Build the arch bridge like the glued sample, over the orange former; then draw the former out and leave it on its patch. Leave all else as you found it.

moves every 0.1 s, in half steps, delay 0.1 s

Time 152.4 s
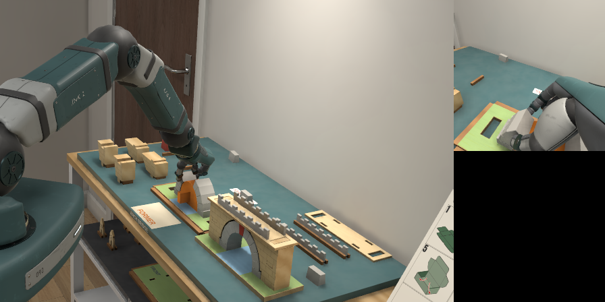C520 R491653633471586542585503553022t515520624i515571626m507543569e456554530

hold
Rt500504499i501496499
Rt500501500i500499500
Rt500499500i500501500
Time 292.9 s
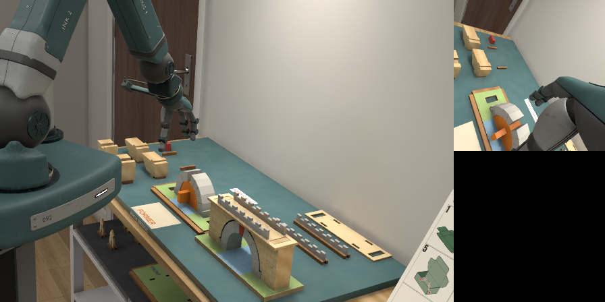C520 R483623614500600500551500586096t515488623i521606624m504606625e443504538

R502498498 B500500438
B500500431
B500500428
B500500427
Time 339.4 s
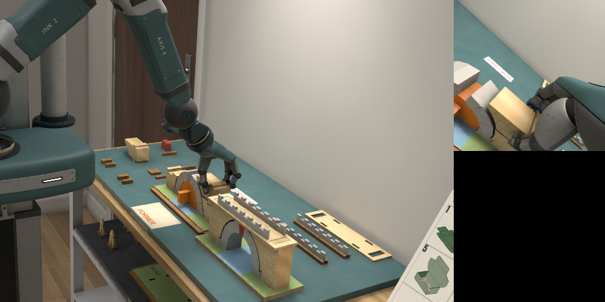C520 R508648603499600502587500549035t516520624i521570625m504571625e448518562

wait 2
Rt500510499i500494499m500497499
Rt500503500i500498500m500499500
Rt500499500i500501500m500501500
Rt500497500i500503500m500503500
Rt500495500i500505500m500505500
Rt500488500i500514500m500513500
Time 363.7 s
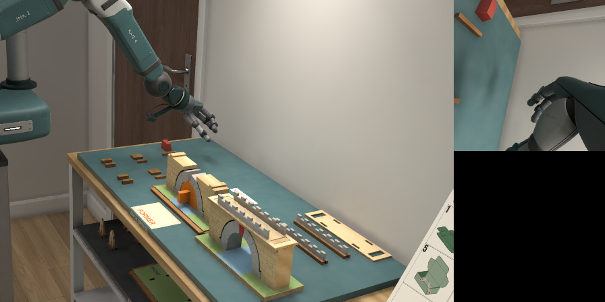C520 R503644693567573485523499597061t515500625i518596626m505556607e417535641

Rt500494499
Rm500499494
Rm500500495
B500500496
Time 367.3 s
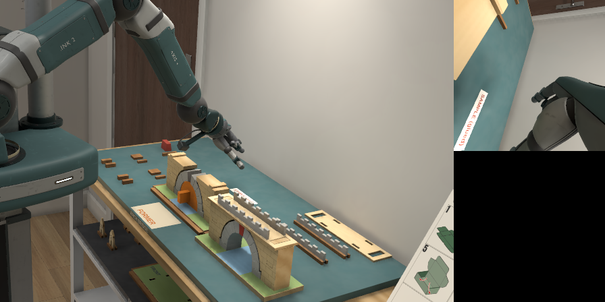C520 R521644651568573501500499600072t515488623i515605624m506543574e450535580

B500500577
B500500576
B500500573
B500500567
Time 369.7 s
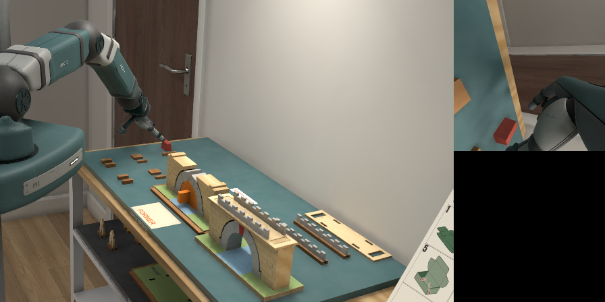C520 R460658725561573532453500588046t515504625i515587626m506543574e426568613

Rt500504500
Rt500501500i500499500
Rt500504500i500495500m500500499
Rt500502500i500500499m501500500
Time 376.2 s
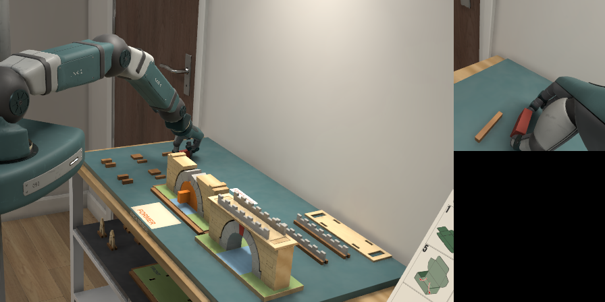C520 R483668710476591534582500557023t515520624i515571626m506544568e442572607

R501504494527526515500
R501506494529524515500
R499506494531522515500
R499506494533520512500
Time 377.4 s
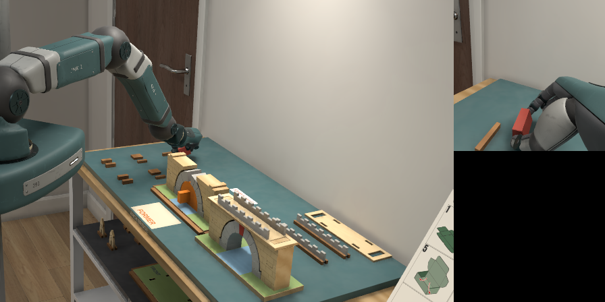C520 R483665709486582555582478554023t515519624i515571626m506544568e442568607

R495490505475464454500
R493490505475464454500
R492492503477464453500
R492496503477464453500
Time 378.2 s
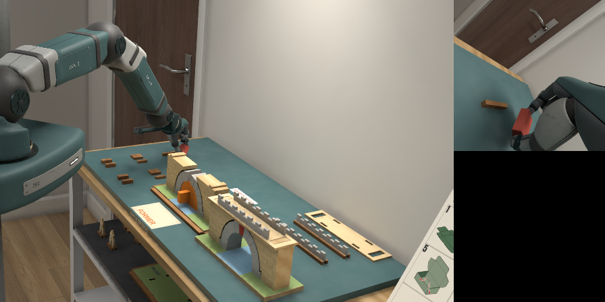C520 R482664710529592526518468593023t515519624i515571626m506544568e439565608

R492508501479462453500
R492508499479462453500
R494508499480464455500
R493510497480466457500
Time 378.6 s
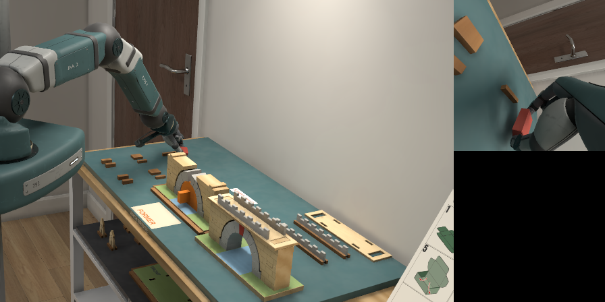C520 R482665710554581524482484597023t515519624i515571626m506544568e437566609

R495510497483470462500
R498514498490482477500
R500514500
R502508502494506511500t501504499
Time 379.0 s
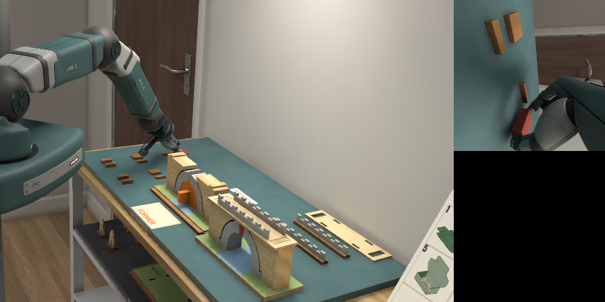C520 R482667710566570526463500593023t515519624i515571626m506544568e436568610

R503500504490514524500
R505498503491520530500
R505498503492524532500
R505498503493524530500
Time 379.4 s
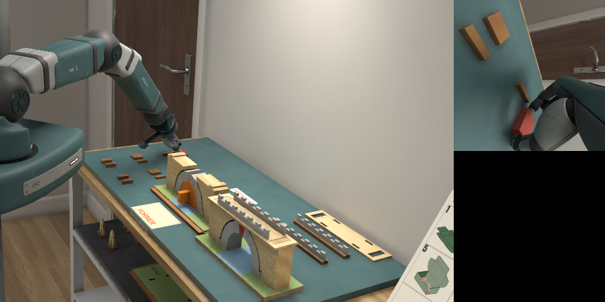C520 R482668710555582515474500597023t516520624i515571626m506544568e436570610

R505496503495526529500
R504496501497528529500
R504498501497528527500
R506498501499528527500
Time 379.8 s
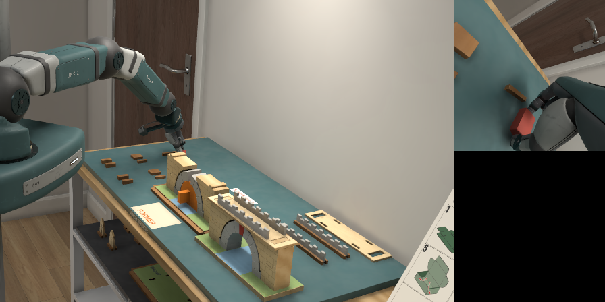C520 R482668710538593502494500600023t516520624i515571626m506544568e437574610

R506500501500530524500
R504498501502530524500
R504500501504530524500
R506498501506530521500
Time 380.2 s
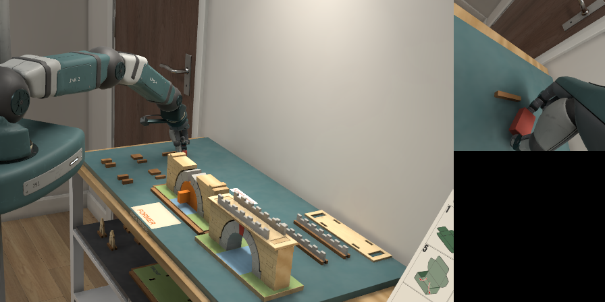C520 R482668711519598497517500599023t516520624i515571626m506544568e439580609

R506500499506532521500
R506500497508532521500
R506500497508532521500
R504498497510532521500
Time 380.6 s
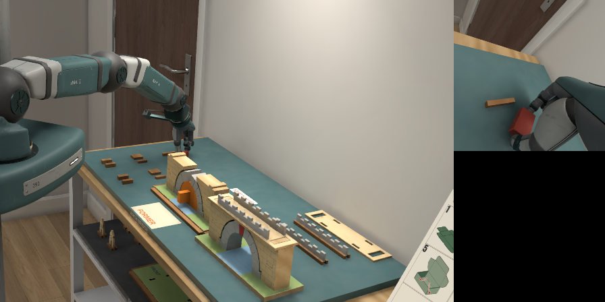C520 R483668711502600499539500592023t516520624i515571626m506544568e440582609

R504500497512532520500
R504500497511530518500
R503502495513530518500
R503500495515530518500
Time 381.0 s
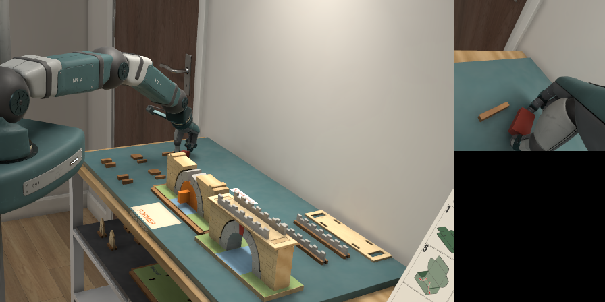C520 R483668710488599509560500580023t516520624i515571626m506544568e441580608

R503500493517530517500
R503502493517530517500
R503502493519530517500
R503502493521528517500
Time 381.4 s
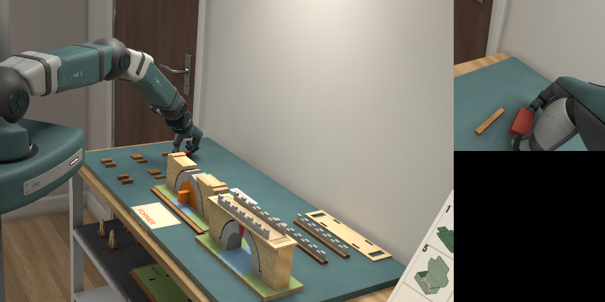C520 R483668710479595524575500566023t516520624i515571626m506544568e442574608

R501502494523526516500
R501504494525526516500
R501502494523522514500t500503500i500497499
R499502496514512508500t500501500i500499500
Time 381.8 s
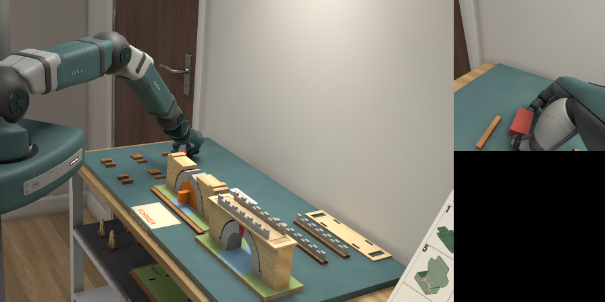C520 R484668710475585547588500547023t516520624i515571626m506544568e442570607

Rt500499500i500501500
Rt500497500i500503500
R500500500500500500500t500495500i500505500
Rt500490500i500511500m500500503
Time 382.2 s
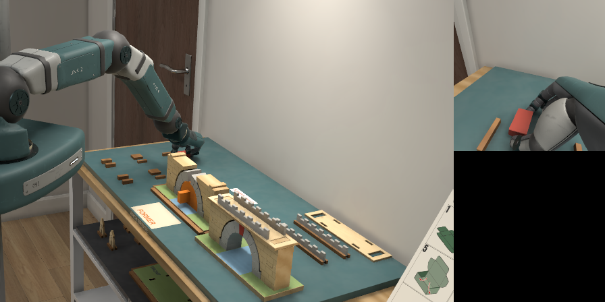C520 R483668710475582551590500544026t515518624i515573626m506544568e442570607

Rt500494500i500509500m500499504
Rm500499505
Ri500501500
Rm500500502
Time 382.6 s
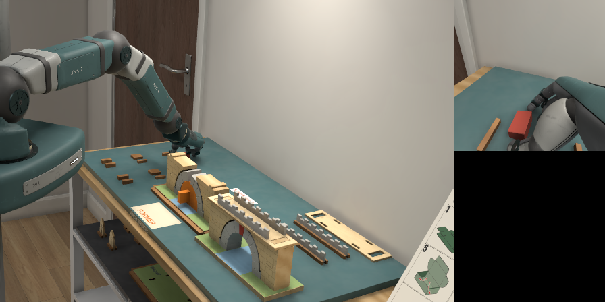C520 R483668710475582551590500544037t515511624i515583626m506543573e442570607

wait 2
R499498504493494497500
R496496511487488494500t500505500i500496500
R497496509491492496500
Ri500495500
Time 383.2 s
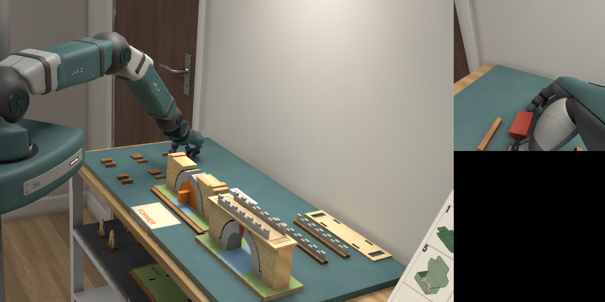C520 R483668710474585546588500548036t515512624i515582626m506543574e442571607

Rt500504500i500495500
Rt500504500i500494500
Ri500494500
Rt500503500i500494500
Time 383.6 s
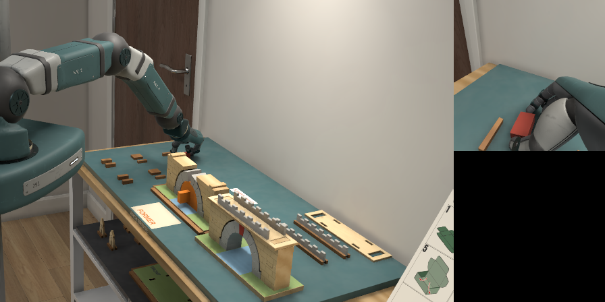C520 R483668711475586545587500549027t516517624i515576626m506543574e442571607

Rt500504500i500494500
Ri500494499
Rt500503500i501496499
Ri501496499m500500498
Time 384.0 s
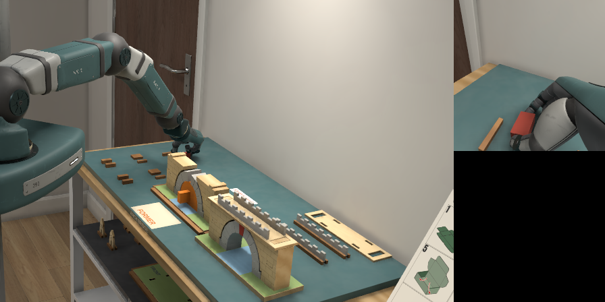C520 R483668711475586545587500549023t516519624i515571626m506543574e442571607

Rm500500497
R500498498500498498500m500500497
R501484496m500500497
R506468489497496494500
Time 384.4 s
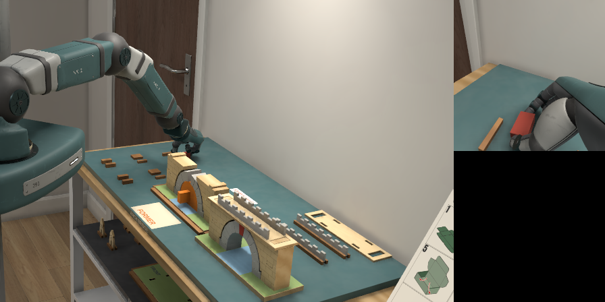C520 R483668711475586545587500549023t516519625i516570626m506543571e442571607

R520462464495490485500
R533464437492486477500
R541468422489486474500
R544472415489484472500
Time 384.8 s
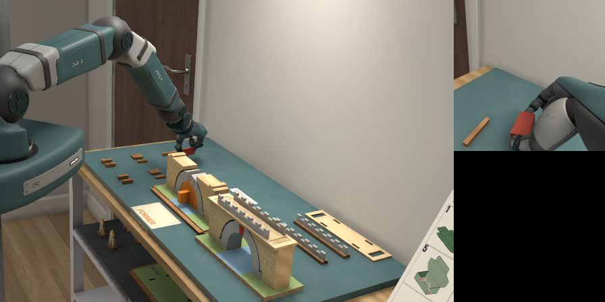C520 R488661703481590540583493555023t516519625i516570625m506543569e444560604

R546476415489484472500
R546476415487486472500
R546476415485486472500
R546478415485486470500
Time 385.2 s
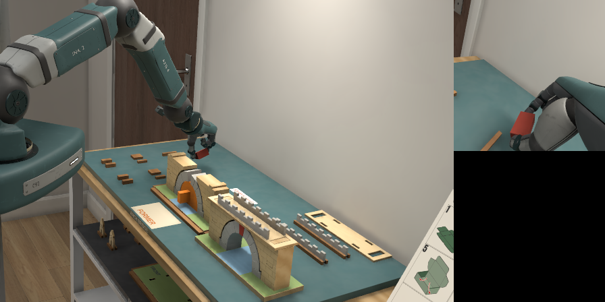C520 R498655684498595531573481565023t516519625i516570625m506543569e448546597

R546478415485486470500
R546478415483488473500
R548478414483488473500
R548478414483490473500
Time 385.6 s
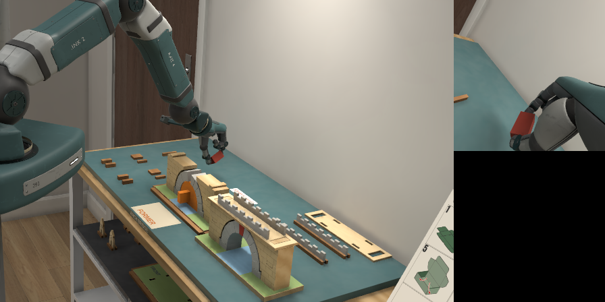C520 R508650665516597520561474575023t516519625i516570625m506543569e451537589

R548478414481490473500
R548480414479490473500
R547480412479490473500
R547480412479492473500
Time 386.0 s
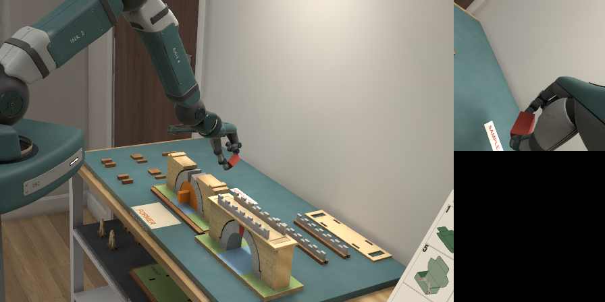C520 R519646646535593509549473583023t516519625i516570625m506543569e454530581

R548480414477492474500
R548482414475492474500
R547480412475494476500
R547482412475494476500t501504499i500497499m500500499
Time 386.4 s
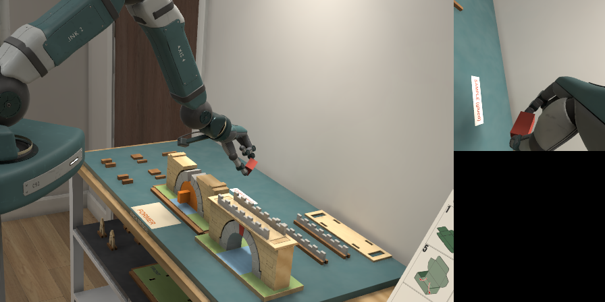C520 R529641627553585497538479590023t516519625i516570625m506543569e457525573

R549480412473494476500
R549482412471494477500
R547482412472496479500
R544484419474496480500
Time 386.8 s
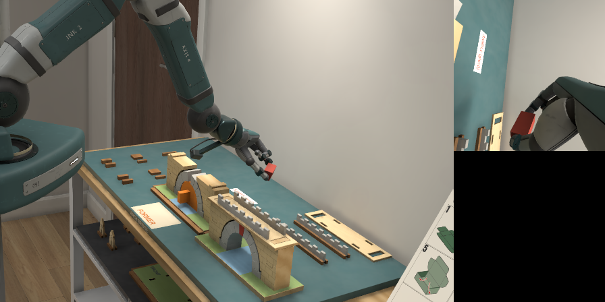C520 R539637611566574486532489594023t516519624i515571625m506543568e460523565

R528490450483498487500
R511498482
hold
hold
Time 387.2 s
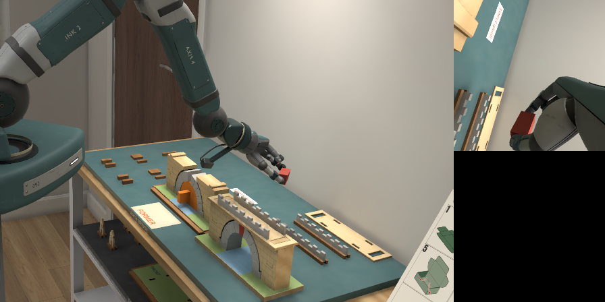C520 R546634597574563477529500596023t516519624i515571625m506543568e461522560

hold
hold
B500500498
B500500490
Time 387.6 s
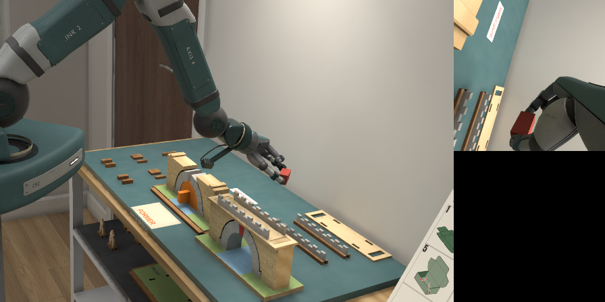C520 R546634597574563477529500596023t516519624i515571625m506543568e461522560

B500500477
R499498496 B500500464
B500500454
R500500498 B500500445
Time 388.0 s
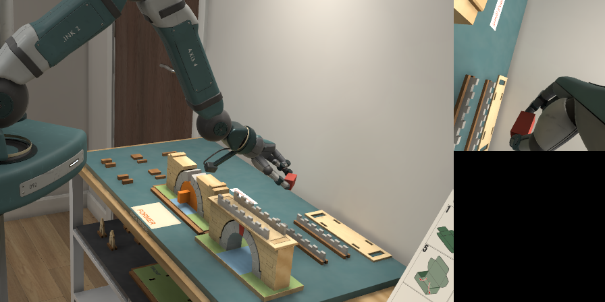C520 R550634587573563472535500594023t516519624i515571625m506543568e463522556

B500500437
R502500498 B500500431
B500500426
B500500423
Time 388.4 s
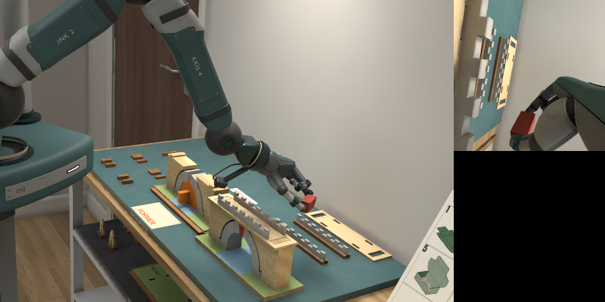C520 R557634556566563459552500585023t516519624i515571625m506543568e465522542

B500500423
B500500424
B500500427
B500500432
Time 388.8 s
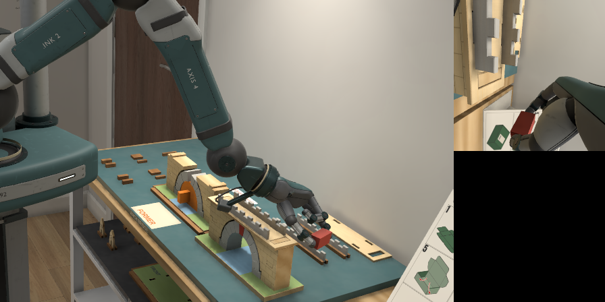C520 R558634522557563447568500573023t516519624i515571625m506543568e465522524

B500500439
B500500448
B500500457
R500500502 B500500468
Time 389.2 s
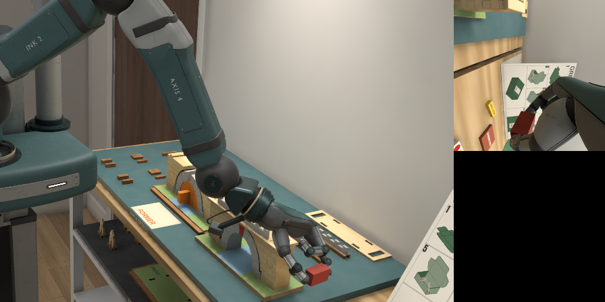C520 R551634486544563436583500557023t516519624i515571625m506543568e461522510

B500500479
hold
R500498502 B497500499
B492500501
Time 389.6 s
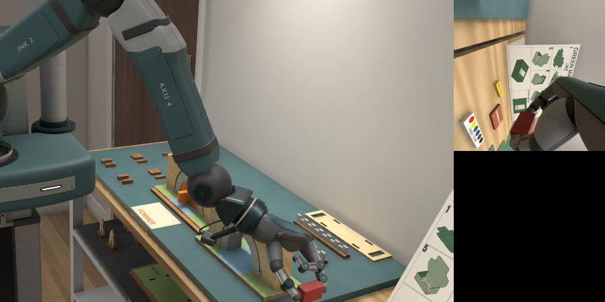C520 R547634475539563433586500551023t516519624i515571625m506543568e459522505

B486500500
B480500500
R498500500 B474500500
Rt499503500 B468500500
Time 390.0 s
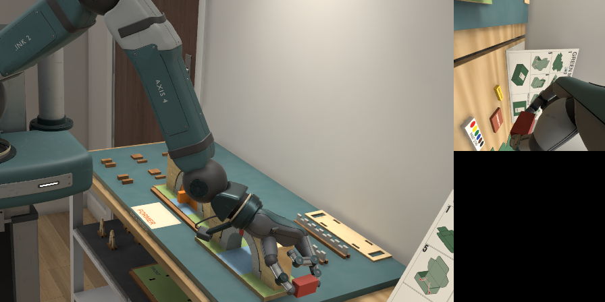C520 R544634480540563433586500551023t516519624i515571625m506543568e456522510

B462500500
B457500500
B452500500
B448500500
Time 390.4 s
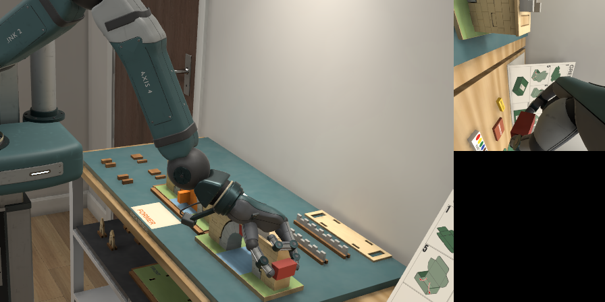C520 R536634494540563433586500551023t515519624i515571625m506543568e448522524

B444500499
B440500499
B437500500
B434500500
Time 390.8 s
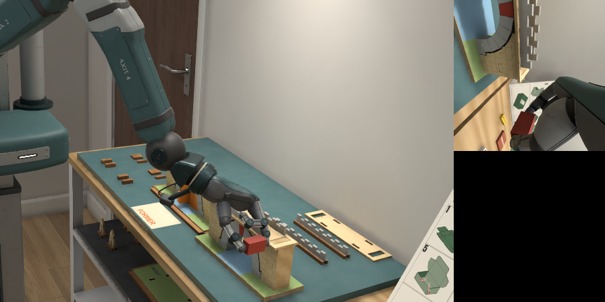C520 R524634515539563433586500551023t515519624i515571625m506543568e436522545

B431500500
B429500499
B428500499
B427500500
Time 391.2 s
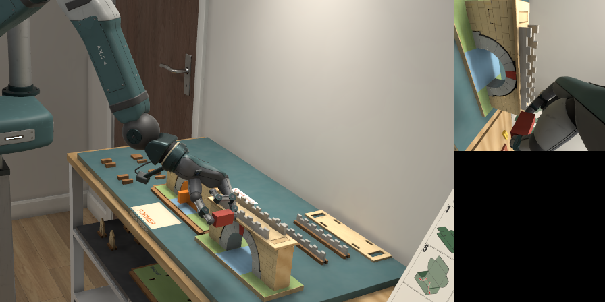C520 R509634541539563433586500551023t515519624i515571625m506543568e421522571

B427500500
B428500500
B428500499
B429500499
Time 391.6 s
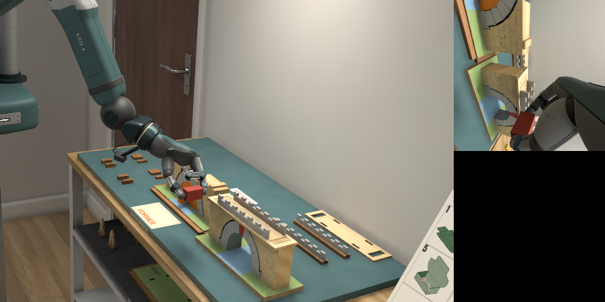C520 R493634568539563433586500551023t515519624i515571625m506543568e405522599

B430500500
B433500500
B436500500
B440500500
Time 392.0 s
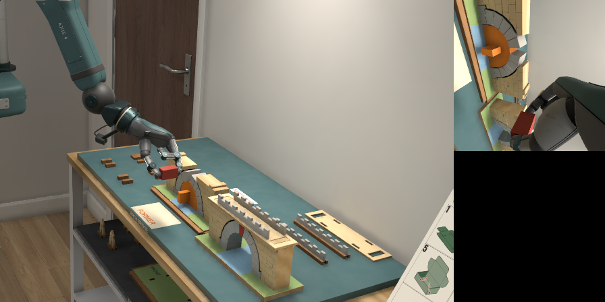C520 R478634595539563433586500551023t515519624i515571625m506543568e390522625

B443500500
B447500499
B451500499
B456500500
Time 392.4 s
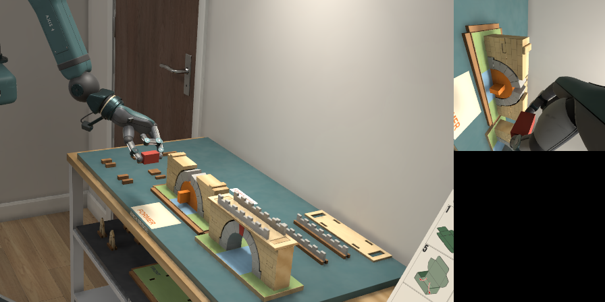C520 R465634617539563433586500550023t515519624i515571625m506543568e378522647

B461500500
B466500500
B472500500
B478500500
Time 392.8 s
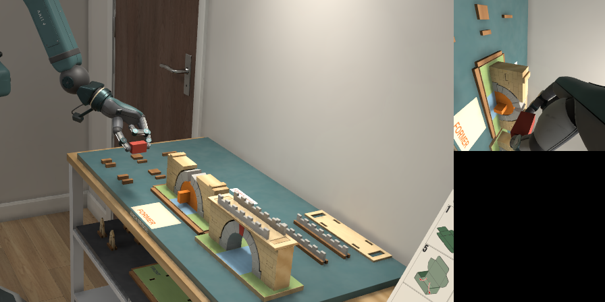C520 R456634632539563433586500550023t515519624i515571625m506543568e369522662

B484500500
B490500500
hold
hold
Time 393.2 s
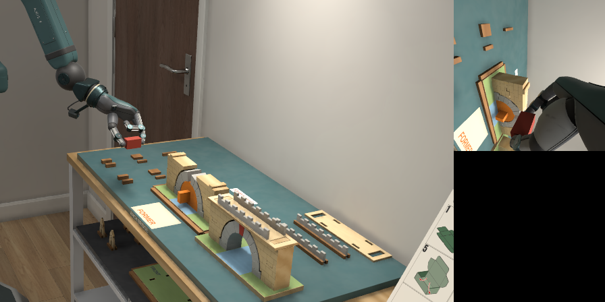C520 R452634639539563433586500550023t515519624i515571625m506543568e365522669

hold
R533504490
R569506479
R590510472
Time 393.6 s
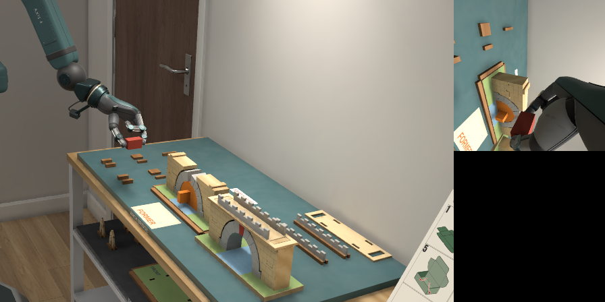C520 R455634638539563433586500550023t515519624i515571625m506543568e366523669

R596512471
R598510470498500500500
R596510471
R587510474500500500500
